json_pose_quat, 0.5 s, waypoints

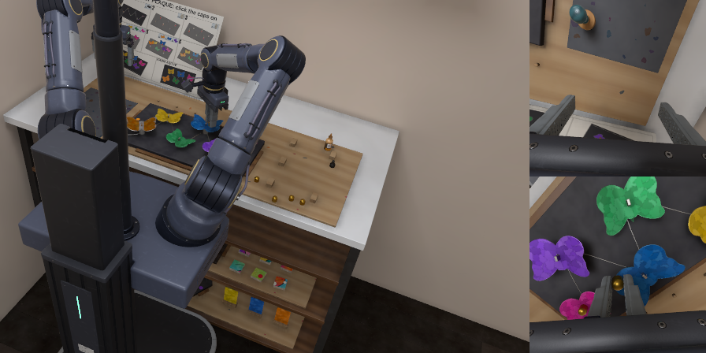R 456 -22 949, 0 0 -100, 58 81 0, 15. L 578 402 982, 0 0 -100, -18 98 0, 108. Base. Camera -795 -530 1905, 74 18 -65, 34 -93 13
{"right": {"position": [0.456, -0.022, 0.949], "rotation": [0.002, -0.307, -0.952, 0.001], "gripper": 0.015}, "left": {"position": [0.578, 0.402, 0.982], "rotation": [0.000, 0.089, -0.996, -0.001], "gripper": 0.108}, "base": [0.000, 0.000, 0.000]}

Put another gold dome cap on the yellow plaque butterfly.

{"right": {"position": [0.479, 0.105, 0.942], "rotation": [0.002, -0.306, -0.952, 0.003], "gripper": 0.000}, "left": {"position": [0.578, 0.401, 0.983]}}
